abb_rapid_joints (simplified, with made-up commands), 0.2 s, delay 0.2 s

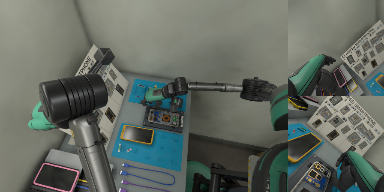R joints 8 46 -15 111 36 -57 16, 497 -266 892, 11 3 -99, 97 20 11, 7, tips 18 31 109, 18 62 108, 6 43 74, -10 40 66, -21 39 60. L joints 90 9 -46 70 39 -103 39, 602 40 1254, 0 0 -100, -100 0 0, 96, tips 15 12 123, 21 -106 124, 4 -106 125, -13 -107 122, -28 -104 102. Torso joints 323. Base. Camera 377 127 1617, 20 -51 -84, -94 -35 -1
T_ROB_R: MoveAbsJ [8.3,46.1,-14.6,110.9,35.7,-57.2,16.1], v10, fine, tool0;
T_ROB_R: g_MoveTo 6.9;
T_ROB_R: Set_thumb [17.8,30.5,108.6];
T_ROB_R: Set_index [18.3,61.6,107.9];
T_ROB_R: Set_middle [5.8,43.2,73.7];
T_ROB_R: Set_ring [-9.8,40.2,66.2];
T_ROB_R: Set_little [-21.4,39.1,59.7];
T_ROB_L: MoveAbsJ [89.9,8.7,-45.6,70.0,39.2,-102.9,38.9], v10, fine, tool0;
T_ROB_L: g_MoveTo 96.0;
T_ROB_L: Set_thumb [15.1,12.0,123.1];
T_ROB_L: Set_index [21.1,-105.7,124.2];
T_ROB_L: Set_middle [4.0,-106.2,125.3];
T_ROB_L: Set_ring [-12.5,-106.9,121.5];
T_ROB_L: Set_little [-28.1,-104.4,102.2];
Set_torso [322.7];
Set_base [0.0,0.0,0.0];

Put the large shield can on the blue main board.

T_ROB_R: MoveAbsJ [9.2,47.3,-14.8,109.5,39.9,-56.2,12.4], v30, fine, tool0;
T_ROB_R: g_MoveTo 10.9;
T_ROB_R: Set_thumb [16.9,28.6,106.5];
T_ROB_R: Set_index [17.3,65.6,107.9];
T_ROB_R: Set_middle [5.8,43.3,73.9];
T_ROB_R: Set_ring [-9.9,40.5,65.6];
T_ROB_R: Set_little [-21.0,39.3,59.0];
Set_base [-0.2,0.0,0.0];
